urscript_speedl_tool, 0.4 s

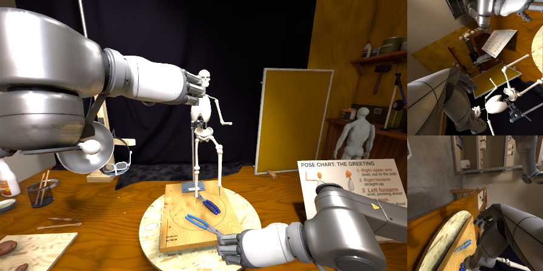R 97 385 333, -18 65 74, -97 0 -24, 79, tips 11 3 134, 25 98 135, 7 99 135, -11 99 131. L -66 18 396, 3 18 98, -100 1 2, 74, tips 11 -6 134, 25 -95 136, 7 -97 136, -12 -96 132. Base. Head 0 15. Camera 542, 0 26 96, 100 0 0

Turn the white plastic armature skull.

halt
